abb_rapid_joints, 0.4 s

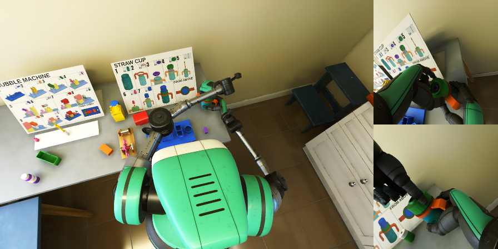R joints 34 35 -38 97 30 -16 93, 629 -52 848, 33 91 -24, 94 -34 0, 51, tips 14 12 124, 21 78 125, 4 79 126, -12 79 122, -28 75 109. L joints 100 -9 -85 51 49 -102 101, 629 -51 917, 1 1 -100, -69 -73 -1, 33, tips 16 -15 124, 17 -82 126, 6 -44 70, -10 -40 63, -21 -40 56. Torso joints 187. Base. Camera -17 16 1849, 44 3 -90, 8 -100 0
T_ROB_R: MoveAbsJ [34.5,34.7,-38.5,97.2,30.0,-15.8,92.9], vmax, fine, tool0;
T_ROB_R: g_MoveTo 51.4;
T_ROB_R: Set_thumb [14.5,12.4,124.4];
T_ROB_R: Set_index [20.8,78.4,125.1];
T_ROB_R: Set_middle [4.0,79.2,125.7];
T_ROB_R: Set_ring [-12.1,78.9,121.7];
T_ROB_R: Set_little [-27.5,74.6,109.1];
T_ROB_L: MoveAbsJ [100.2,-8.6,-85.3,50.5,49.0,-101.9,100.7], vmax, fine, tool0;
T_ROB_L: g_MoveTo 32.9;
T_ROB_L: Set_thumb [15.6,-14.8,124.4];
T_ROB_L: Set_index [17.1,-81.5,125.5];
T_ROB_L: Set_middle [6.3,-44.0,70.3];
T_ROB_L: Set_ring [-9.9,-40.1,62.5];
T_ROB_L: Set_little [-20.9,-39.6,56.0];
Set_torso [186.8];
Set_base [0.0,0.0,0.0];

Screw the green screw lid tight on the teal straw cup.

T_ROB_R: MoveAbsJ [34.6,34.8,-38.4,97.3,30.1,-16.0,93.0], vmax, fine, tool0;
T_ROB_R: g_MoveTo 36.4;
T_ROB_R: Set_thumb [16.2,39.5,119.5];
T_ROB_R: Set_index [20.7,63.5,123.3];
T_ROB_R: Set_middle [4.1,70.4,123.8];
T_ROB_R: Set_ring [-11.9,76.6,121.5];
T_ROB_R: Set_little [-27.5,74.7,109.1];
T_ROB_L: MoveAbsJ [99.9,9.2,-86.0,74.8,51.8,-81.5,72.0], vmax, fine, tool0;
T_ROB_L: g_MoveTo 17.9;
T_ROB_L: Set_thumb [18.9,-46.0,116.4];
T_ROB_L: Set_index [18.6,-47.4,116.9];
T_ROB_L: Set_middle [6.3,-44.0,65.4];
T_ROB_L: Set_ring [-9.9,-40.2,58.6];
T_ROB_L: Set_little [-21.0,-40.2,52.9];
Set_torso [185.6];
Set_base [0.2,0.1,0.0];
